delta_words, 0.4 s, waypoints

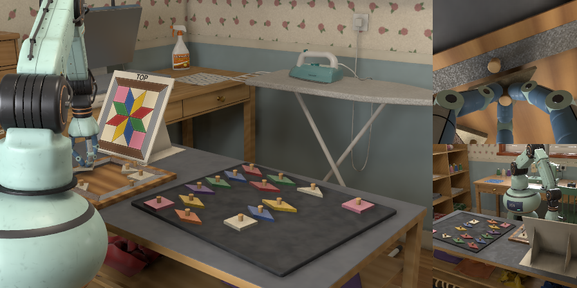R -418 586 1708, 0 100 -1, 100 0 0, 9, tips 0 -12 146, 11 6 145, -11 6 145. Base. Camera 1413, -1 30 95, 100 2 0

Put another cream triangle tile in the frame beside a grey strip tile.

R left 1 down 13 tipaway 0 close 9t500503498i497498498m503498498 B500500500
